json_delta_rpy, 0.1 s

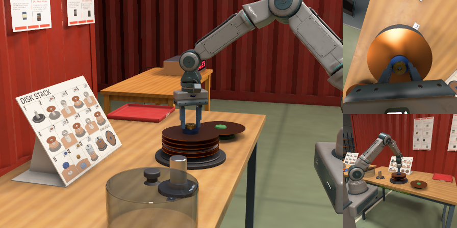R 579 -203 120, 0 0 -100, 91 40 0, 44. Base. Camera 443 1351 547, 13 -96 -24, -99 -13 0

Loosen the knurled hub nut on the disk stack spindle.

{"arm": {"position": {"x": 0.4, "y": 0.2, "z": 0.0}, "rotation": {"roll": 0.1, "pitch": 0.2, "yaw": -12.6}}}
